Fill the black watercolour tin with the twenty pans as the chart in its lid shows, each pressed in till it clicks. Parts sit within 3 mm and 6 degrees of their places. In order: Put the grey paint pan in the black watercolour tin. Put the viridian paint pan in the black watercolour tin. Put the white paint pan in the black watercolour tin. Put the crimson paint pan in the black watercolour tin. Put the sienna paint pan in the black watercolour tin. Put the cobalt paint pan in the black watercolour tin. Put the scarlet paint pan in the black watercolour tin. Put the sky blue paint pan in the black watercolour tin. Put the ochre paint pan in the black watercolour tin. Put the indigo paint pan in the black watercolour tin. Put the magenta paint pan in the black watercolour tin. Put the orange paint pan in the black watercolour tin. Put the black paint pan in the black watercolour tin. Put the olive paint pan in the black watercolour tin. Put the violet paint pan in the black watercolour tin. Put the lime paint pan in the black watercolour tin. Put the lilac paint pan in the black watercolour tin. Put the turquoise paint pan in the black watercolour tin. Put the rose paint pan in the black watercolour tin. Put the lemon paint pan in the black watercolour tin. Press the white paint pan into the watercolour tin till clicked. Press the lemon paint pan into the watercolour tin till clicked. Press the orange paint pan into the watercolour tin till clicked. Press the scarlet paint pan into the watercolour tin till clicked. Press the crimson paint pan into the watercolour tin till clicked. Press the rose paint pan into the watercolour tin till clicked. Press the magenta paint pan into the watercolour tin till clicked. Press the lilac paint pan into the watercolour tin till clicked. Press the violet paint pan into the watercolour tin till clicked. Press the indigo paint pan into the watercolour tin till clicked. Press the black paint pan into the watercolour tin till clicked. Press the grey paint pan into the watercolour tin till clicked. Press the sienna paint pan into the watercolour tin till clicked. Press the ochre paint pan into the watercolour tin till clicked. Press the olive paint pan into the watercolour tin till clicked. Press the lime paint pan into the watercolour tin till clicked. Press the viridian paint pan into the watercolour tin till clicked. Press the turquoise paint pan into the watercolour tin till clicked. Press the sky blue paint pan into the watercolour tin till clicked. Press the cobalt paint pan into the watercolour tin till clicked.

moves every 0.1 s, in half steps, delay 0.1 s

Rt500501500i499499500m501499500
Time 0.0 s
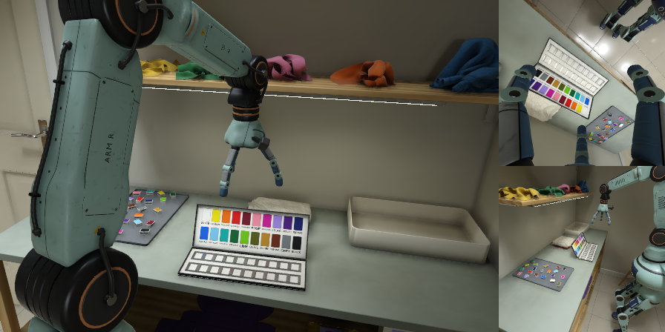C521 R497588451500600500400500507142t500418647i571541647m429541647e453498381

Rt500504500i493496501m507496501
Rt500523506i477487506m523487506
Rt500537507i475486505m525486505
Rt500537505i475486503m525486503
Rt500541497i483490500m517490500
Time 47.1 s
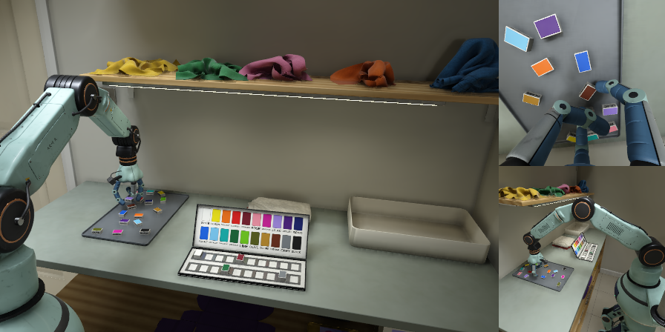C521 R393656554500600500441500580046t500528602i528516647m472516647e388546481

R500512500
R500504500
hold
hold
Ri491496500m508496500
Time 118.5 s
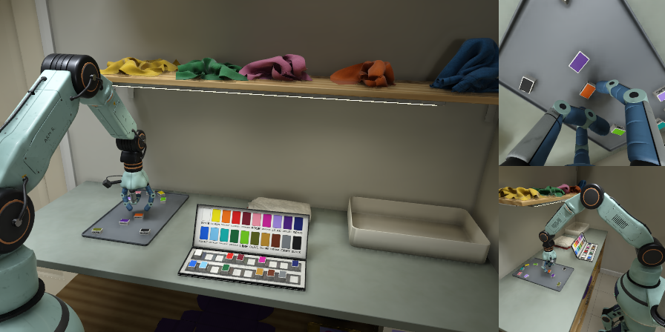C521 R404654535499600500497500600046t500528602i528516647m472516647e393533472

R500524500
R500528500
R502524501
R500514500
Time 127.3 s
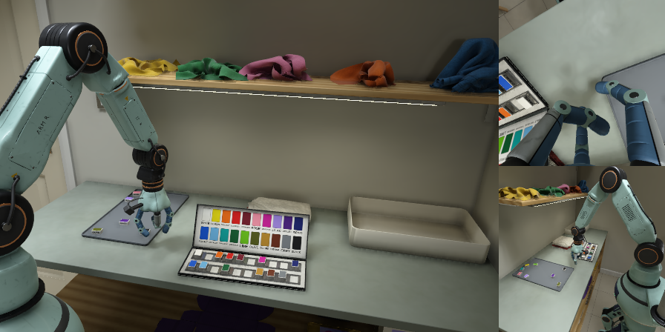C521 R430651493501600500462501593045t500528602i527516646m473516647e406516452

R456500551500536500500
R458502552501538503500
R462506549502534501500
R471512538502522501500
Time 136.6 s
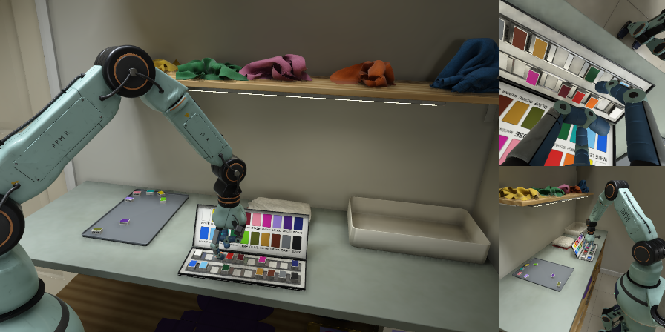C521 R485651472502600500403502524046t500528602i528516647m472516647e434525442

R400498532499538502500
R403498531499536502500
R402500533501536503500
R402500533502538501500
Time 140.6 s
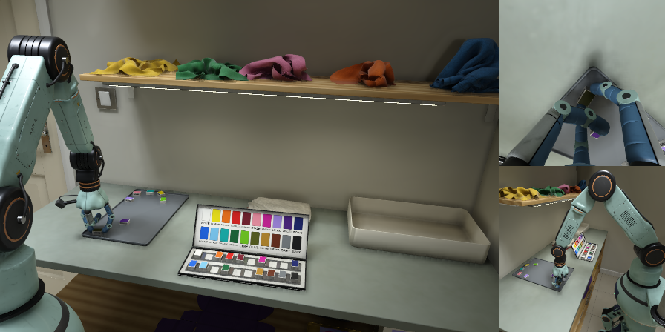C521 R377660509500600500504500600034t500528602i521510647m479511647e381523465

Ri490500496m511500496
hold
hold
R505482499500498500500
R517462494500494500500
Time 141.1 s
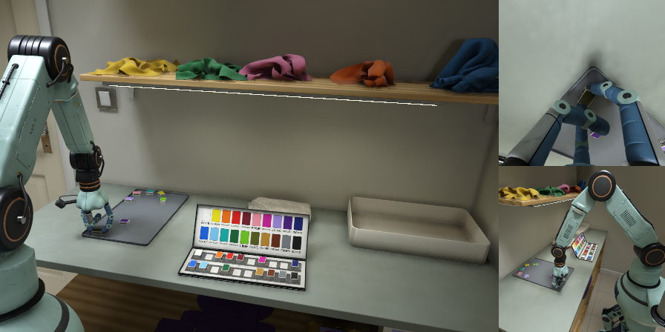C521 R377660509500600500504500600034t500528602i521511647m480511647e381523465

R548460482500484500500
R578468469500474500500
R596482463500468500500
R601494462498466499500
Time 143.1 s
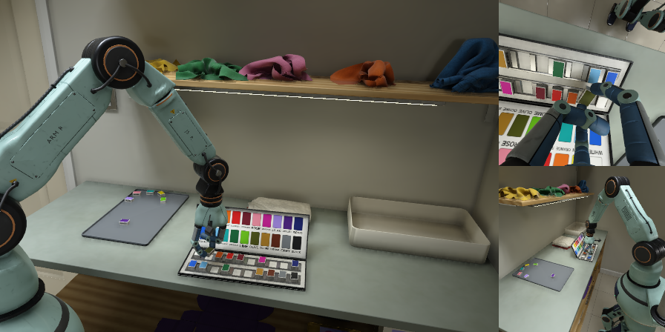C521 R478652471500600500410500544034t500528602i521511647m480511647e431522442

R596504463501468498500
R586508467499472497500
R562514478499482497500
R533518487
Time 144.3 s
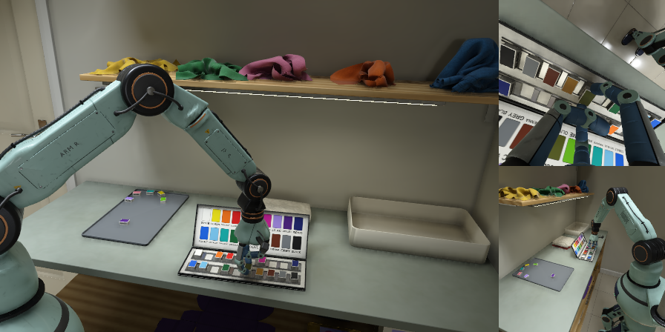C521 R504658461501600500402501519034t500528602i521511647m480511647e446534437

hold
hold
Ri497500500m500501499
Ri495500500
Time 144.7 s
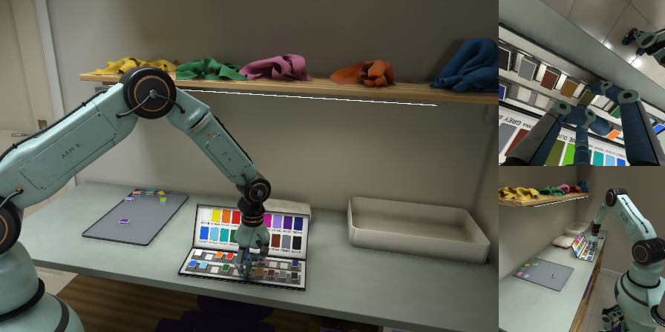C521 R504659461502600501402501519034t500528602i522511647m480511647e447535437

Ri508506500m487508499
Ri512509499
Ri511508498m487508499
Ri507504499m497502500
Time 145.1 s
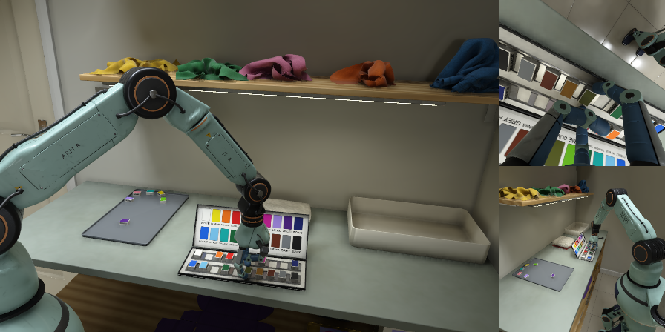C521 R504660461501600500402501519045t500528602i526515647m472516646e447535437

R500500500i499499501m503498501
Ri496497501m505497501
Ri495496501
Ri497498500m502499500
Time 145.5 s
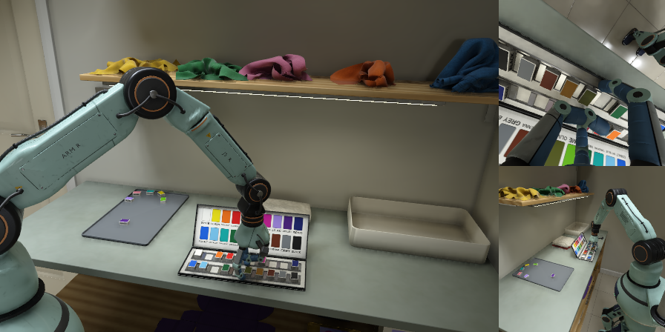C521 R504660461502600500402501519050t500528602i531518646m470517647e447535437

hold
hold
R495482501
R485464505500504500500
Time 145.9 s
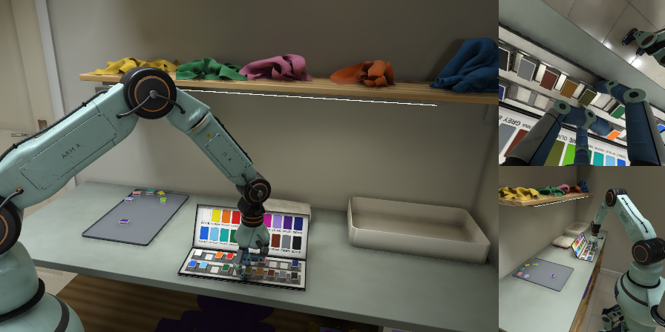C521 R503659461501600500402501519046t500528602i528516647m472516647e447535437

R454462515500516500500
R425468525500528500500
R409480532498534499500
R402492533499536502500
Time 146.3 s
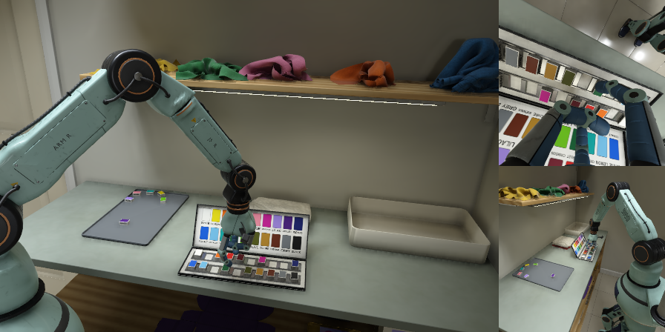C521 R492652465502600500406502534046t500528602i528516647m472516647e439527438

R402498533499536502500
R404500534499536502500
R403500536499536502500
R403500538502536501500
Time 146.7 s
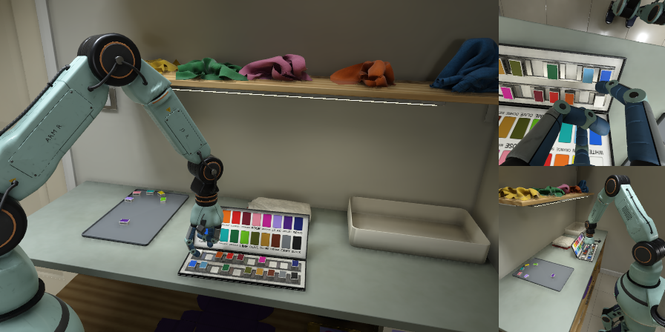C521 R470651473502600499419502558046t500528602i528516647m472516647e427520442

R406500542502536501500
R409500544499536502500
R409500549499536502500
R411500552501536503500
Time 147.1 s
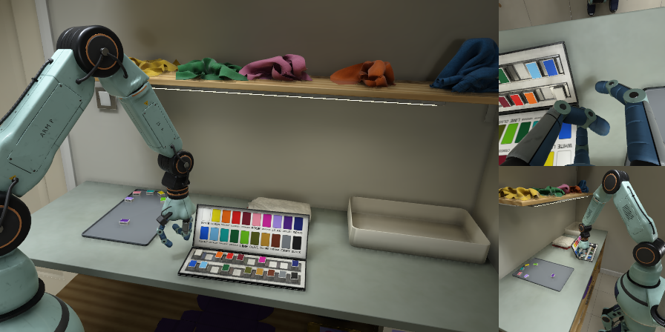C521 R449651482502600499437502578046t500528602i528516647m472516647e417517447

R414500556502536501500
R415500559502536501500
R417500563502536501500
R420500565501538503500
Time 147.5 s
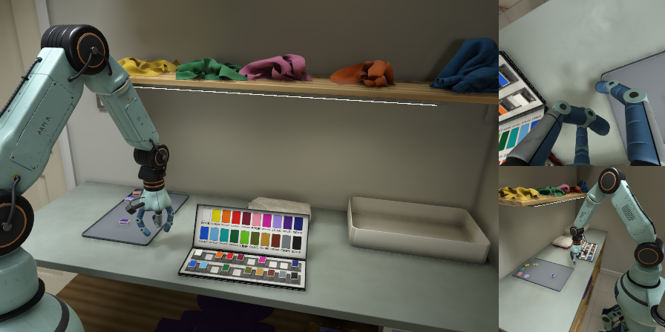C521 R429651495501600499461501592046t500528602i528516647m472516647e407516452

R423500564501536503500
R420500565500536500500
R420500565500536500500
R422502566502536501500
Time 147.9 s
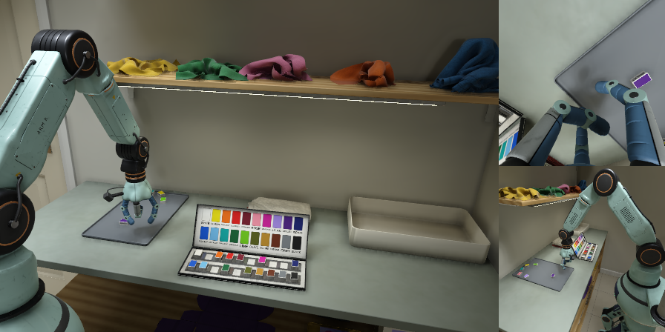C521 R412651509501600499488501599046t500528602i528516647m472516647e398519459

R427504561502534501500
R432506557502530501500
R451510541502518501500
R472514523502506501500
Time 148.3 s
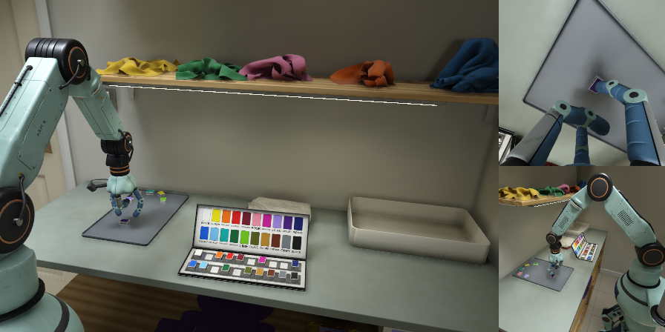C521 R396652523501600499511501599046t500528602i528516647m472516647e390524465

hold
R499502502
hold
hold
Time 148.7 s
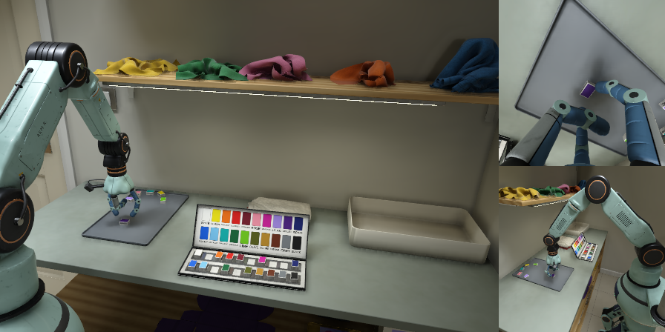C521 R394654524500600500512500599046t500528602i528516647m472516647e388526468

R501514503
R501528503500502500500
R501530503
R500524500
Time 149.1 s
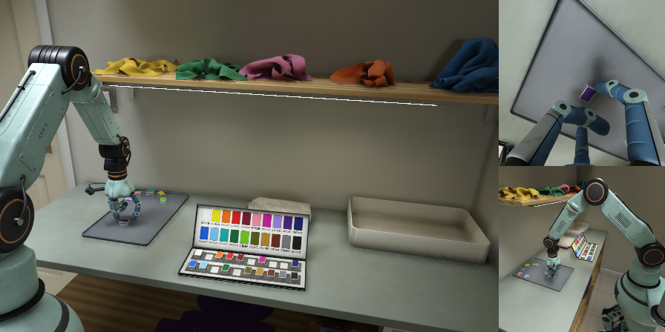C521 R394658525500600500513500599046t500528602i528516647m472516647e389528469

R499514497
R500504500
hold
hold
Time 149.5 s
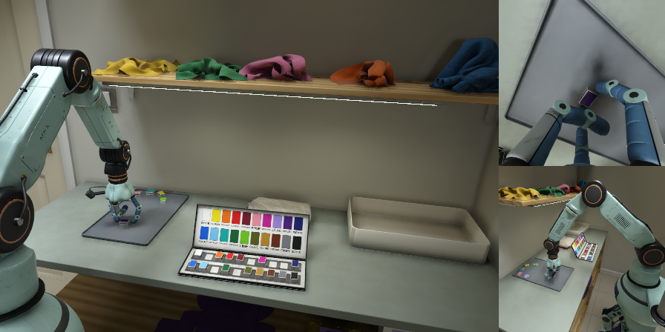C521 R394660525500600500513500599046t500528602i528516647m472516647e389530471

Ri492495500m509495500
hold
Ri493496500
hold
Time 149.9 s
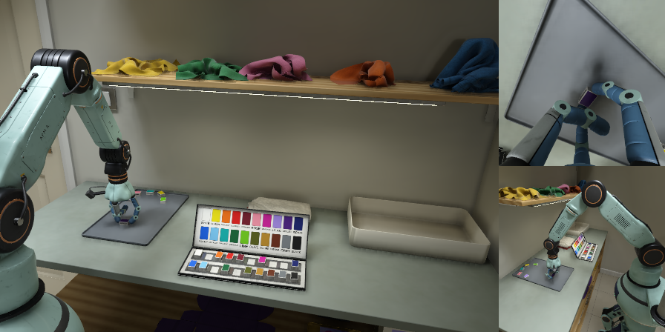C521 R394660525500600500513500599037t500528602i522512647m478513647e389530471

Ri496499499m504498499
Ri494499499m506498498
Ri492498499m507497498
Ri491498498m508498497
Ri490498497m509498497
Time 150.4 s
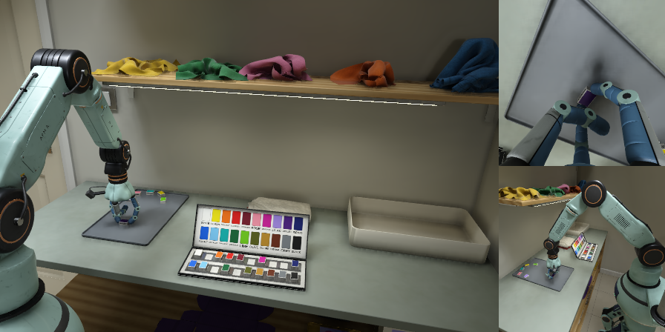C521 R394660525500600500513500599035t500528602i521511647m479511647e389530471

Ri490499496m510499497
hold
hold
R504482498
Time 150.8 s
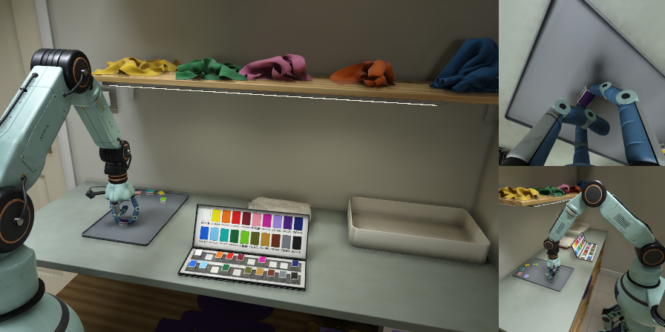C521 R394660525500600500513500599034t500528602i520511647m479511647e389530471

R512464491500496500500
R536462470500486500500
R560468449499476502500
R574480437499470502500
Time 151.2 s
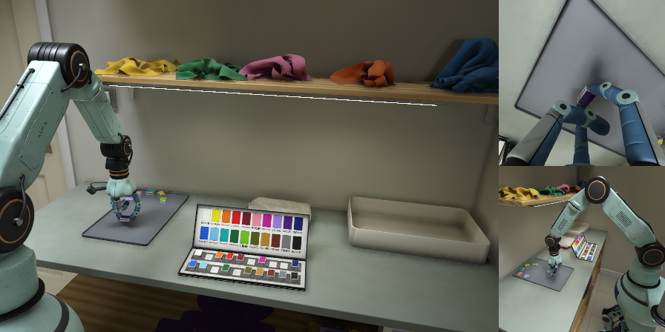C521 R398654522500600500509500600034t500528602i520511647m479511647e390525467

R578492434500468500500
R578498434498468499500
R578500434498470499500
R579500433498470499500
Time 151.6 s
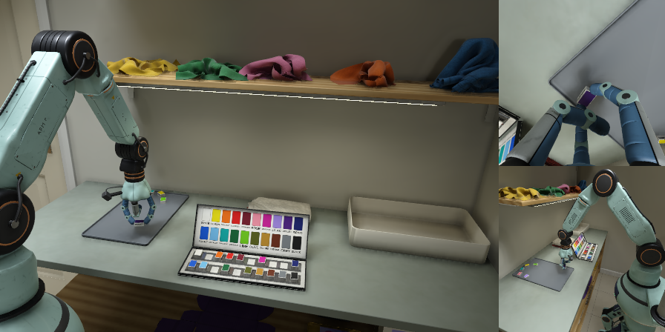C521 R414651508500600500485500599034t500528602i520511647m479511647e399519459

R580500435500468500500
R583500437500468500500
R587500442499468497500
R590500449499468497500
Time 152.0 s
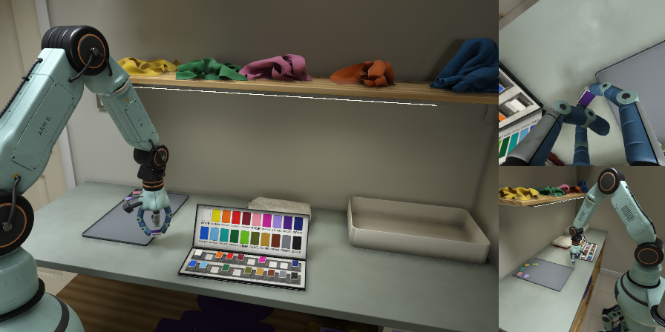C521 R433652493499600500462500593034t500528602i520511647m479511647e408517452

R592500454498468499500
R593500460498470499500
R595500465500470500500
R601500471501468498500
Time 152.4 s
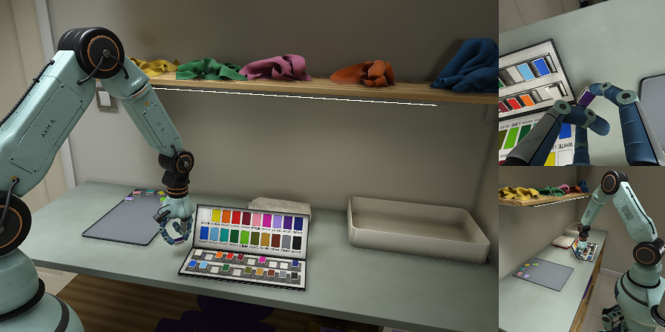C521 R453652483500600500441500581034t500528602i520511647m479511647e418518448

R602502476499468497500
R601500483499468497500
R601500485500468500500
R602500488500470500500
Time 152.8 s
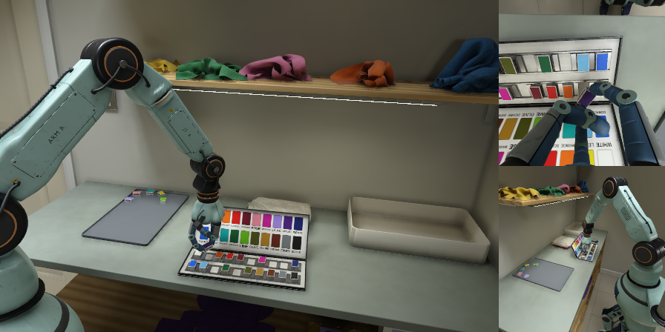C521 R475652477500600500423501564034t500528602i520511647m479511647e429523444

R602502488501470498500
R602502488501470498500
R601500490499470497500
R603500491499468497500
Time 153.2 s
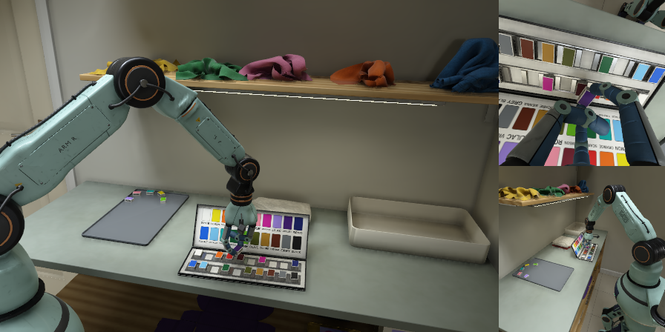C521 R498652474500600500411500545034t500528602i520511647m479511647e441532442

R601502490501468498500
R598504488501472498500
R588508489501476498500
R561514494501484498500
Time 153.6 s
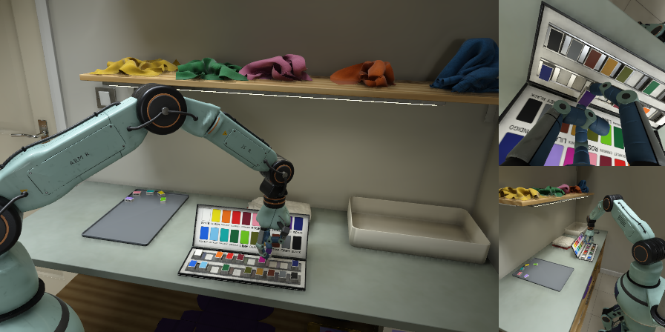C521 R520652472500600500403500523034t500528602i520511647m479511647e452546440

R534516497
R513510501
hold
R500500500
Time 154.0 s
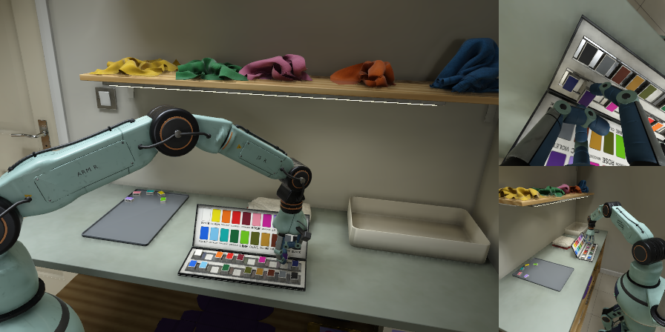C521 R530655471501600500401501516034t500528602i520511647m479511647e457555439

hold
R500502500
R500512500
R500524500
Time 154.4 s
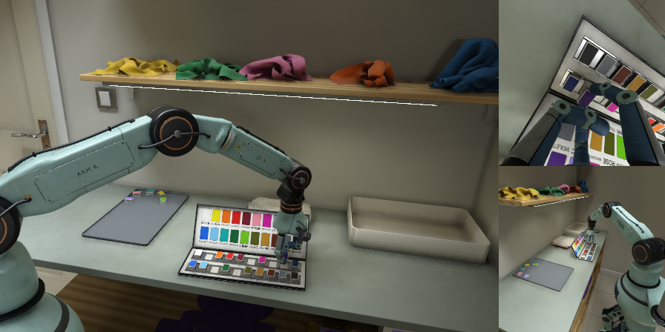C521 R530655471501600500401501516034t500528602i520511647m479511647e457555439

R500524500
R500516500
R500506500
R500502500
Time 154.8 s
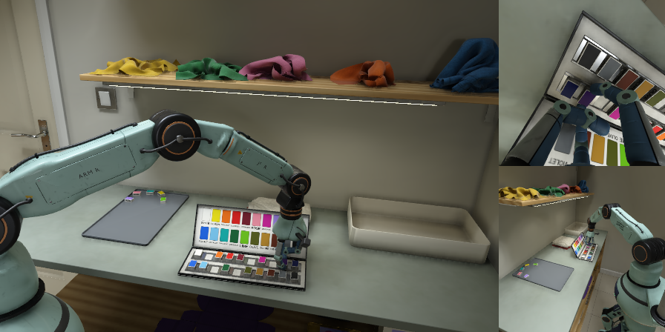C521 R530659471501600500401501516034t500528602i520511647m479511647e458558439

Ri499501499m502501499
Ri498501499m503502499
Ri506505500m494505500
Ri511507500m489508500
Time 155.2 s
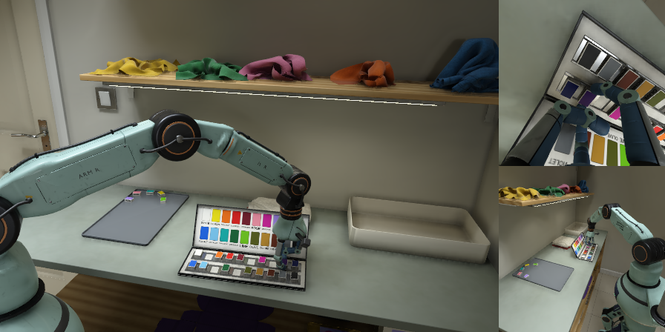C521 R530659471501600500401501516035t500528602i521512647m479512647e458558439

Ri514509499m487508499
Ri506503500m494503500
Ri499499500m501499500
Ri494495501m504496501
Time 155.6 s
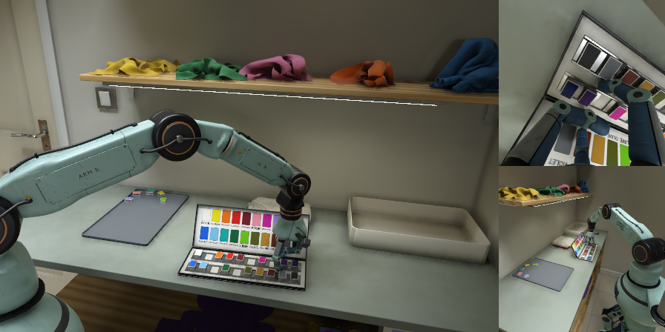C521 R530659471501600500401501516051t500528602i531518646m469518646e458558439

Ri493495501m507493501
Ri497498500m503497500
Ri500501500m500501500
Ri502502500
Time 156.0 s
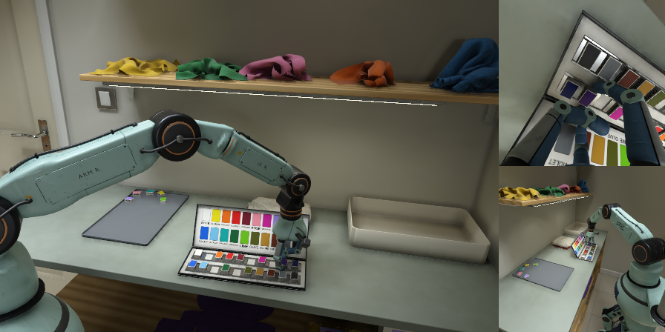C521 R530660471501600500401501516042t500528602i526514647m474513647e458558439

hold
hold
hold
R494480499
R481462501500498500500
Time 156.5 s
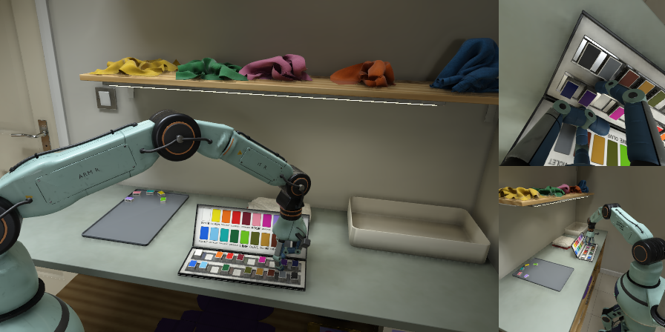C521 R529659471501600500401501516045t500528602i527516647m472516647e458558439

R450458503498496499500
R416466504498496499500
R397478505499496497500
R391492504499494497500
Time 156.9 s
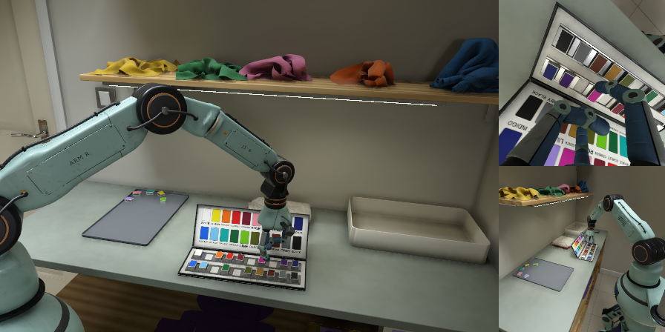C521 R516651472503600500401503513045t500528602i527516647m472516647e451544440

R391498504498494499500
R391500504498494499500
R391500504498494499500
R393500505499494497500
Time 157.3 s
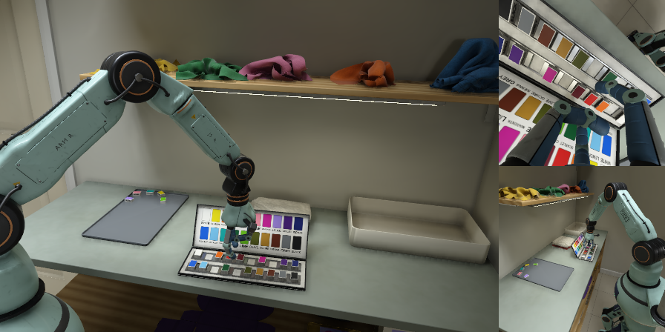C521 R492651472505600500401505509045t500528602i527516647m472516647e438528441

R393500512
R396500523500494500500
R401500539498494499500
R407500552498494499500
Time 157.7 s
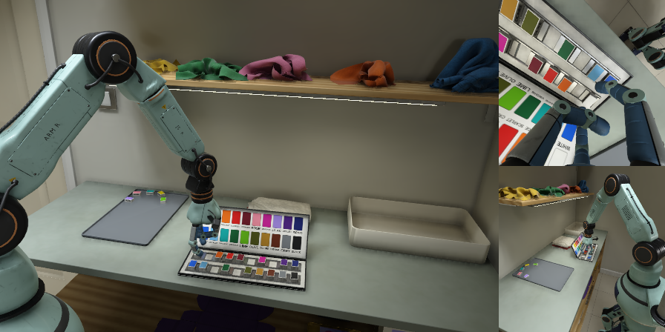C521 R469651476507600500400507504045t500528602i527516647m472516647e425519444

R416500564501494498500
R428500576501494498500
R438500589499494497500
R449500595499494497500
